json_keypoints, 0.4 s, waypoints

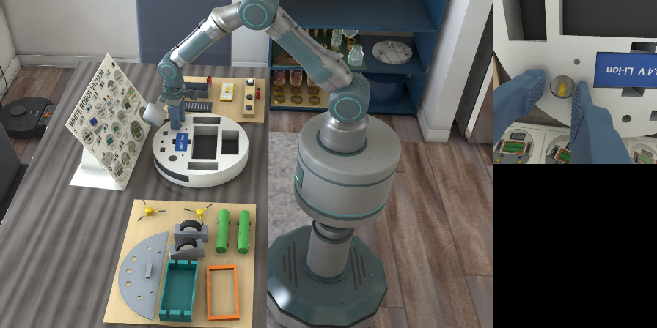R 595 -115 836, 1 2 -100, 24 97 2, 35. Base. Camera 337 1475 2103, 0 -74 -67, -100 -2 2
{"arm": {"points": [594.2, -117.2, 955.8, 588.3, -141.5, 835.2, 601.6, -87.8, 836.5]}, "base": [0.0, 0.0, 0.000]}

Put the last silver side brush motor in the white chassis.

{"arm": {"points": [600.2, -142.4, 993.5, 595.0, -169.1, 872.9, 605.7, -111.3, 874.0]}}
